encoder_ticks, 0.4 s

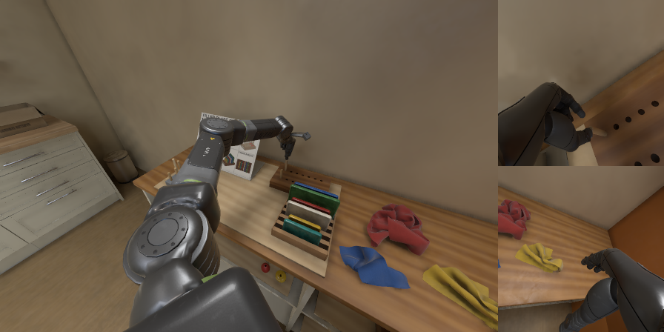R joints 111 49 -92 108 -106 79 -119, 503 -189 312, 0 0 -100, 100 0 0, 96, tips 15 -12 123, 21 106 124, 4 106 125, -13 107 122, -28 104 102. L joints 95 63 -108 58 79 -46 34, 576 599 144, 1 1 -100, -87 -50 -1, 10, tips 15 -29 125, 15 -64 126, 6 -44 73, -10 -40 66, -21 -39 60. Torso joints 325. Base. Head 60 36. Camera 46 77 612, 40 70 -59, 86 -51 -2
3307,2603,999,3281,843,2950,698,96,15,-12,123,21,106,124,4,106,125,-13,107,122,-28,104,102,3134,2767,823,2713,2944,1528,2432,10,15,-29,125,15,-64,126,6,-44,73,-10,-40,66,-21,-39,60,325,0,0,2048,2727,2456

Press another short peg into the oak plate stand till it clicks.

3307,2603,1000,3283,843,2951,699,96,15,-12,123,21,106,124,4,106,125,-13,107,122,-28,104,102,3102,2741,834,2654,2980,1543,2391,10,15,-28,125,15,-64,126,6,-44,74,-10,-41,65,-21,-39,59,325,0,0,2048,2726,2456
